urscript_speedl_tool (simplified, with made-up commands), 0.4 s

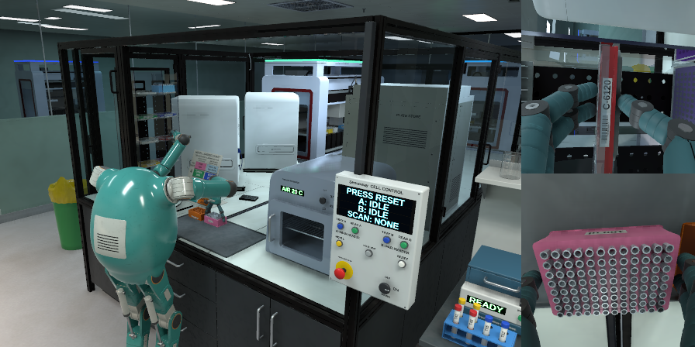R -274 893 2244, 0 100 1, -76 -1 65, 126, tips 0 -76 145, 12 75 147, -12 75 146. L -571 443 2495, -47 11 87, 9 99 -8, 20, tips 0 18 145, 12 -18 147, -12 -19 146. Base. Camera 938, 0 26 96, 100 -1 0

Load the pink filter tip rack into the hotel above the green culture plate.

right: speedl(in_tool([0.000, 0.000, 0.000, 0.00, 0.00, 0.00]), a=5)
right: rq_move(0)
right: set_thumb([0.000, 0.000, 0.000])
right: set_index([0.000, 0.000, 0.000])
right: set_middle([0.000, 0.000, 0.000])
left: speedl(in_tool([0.035, 0.039, -0.076, -0.04, -0.04, -0.03]), a=5)
left: rq_move(194)
left: set_thumb([0.000, 0.007, 0.001])
left: set_index([0.000, -0.005, 0.000])
left: set_middle([0.000, -0.004, 0.000])
set_base([0.000, 0.000, 0.000])
